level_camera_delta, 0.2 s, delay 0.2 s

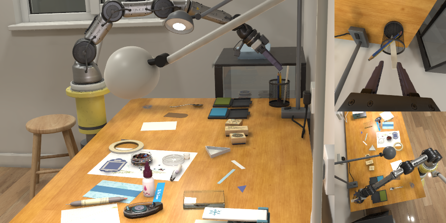R 411 443 1986, 67 74 -10, 15 0 99, 38. Camera 1351, -2 29 96, 100 6 0

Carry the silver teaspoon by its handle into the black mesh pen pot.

R426496507508493500500
